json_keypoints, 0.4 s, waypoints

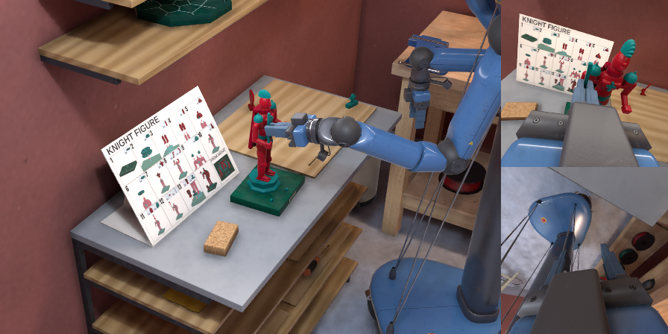R 133 -216 930, -7 -1 -100, 0 -100 1, 60. L 656 127 1124, 81 -52 -26, -53 -85 4, 5. Base. Camera 847 1809 2170, -7 -82 -57, -100 8 1
{"right": {"points": [141.0, -215.4, 1049.9, 132.9, -176.1, 930.0, 133.2, -256.0, 930.4]}, "left": {"points": [559.0, 190.2, 1155.1, 649.8, 116.7, 1125.0, 663.1, 137.9, 1124.0]}, "base": [0.0, 0.0, 0.000]}

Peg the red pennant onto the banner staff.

{"right": {"points": [146.5, -215.9, 1049.7, 139.5, -178.6, 929.6, 138.4, -255.4, 930.4]}, "left": {"points": [553.8, 193.4, 1156.4, 641.3, 114.5, 1126.6, 661.5, 146.7, 1125.0]}, "base": [0.0, 0.2, 0.000]}
